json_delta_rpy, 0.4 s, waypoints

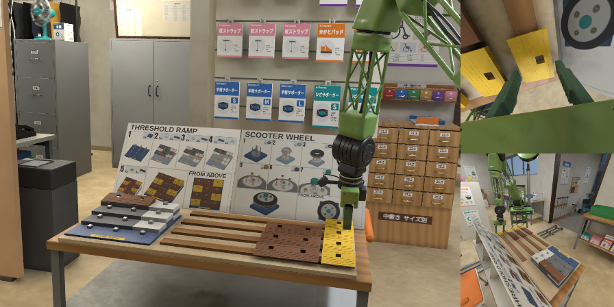R 642 -228 29, 10 -18 -98, 46 -86 20, 66. Base. Camera 48 969 478, 65 -74 -19, -75 -67 3

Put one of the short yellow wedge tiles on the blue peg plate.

{"arm": {"position": {"x": 0.0, "y": 0.0, "z": -0.1}, "grip": 0.25}, "base": {"forward": 0.1, "left": -0.2, "turn_left": 0.0}}
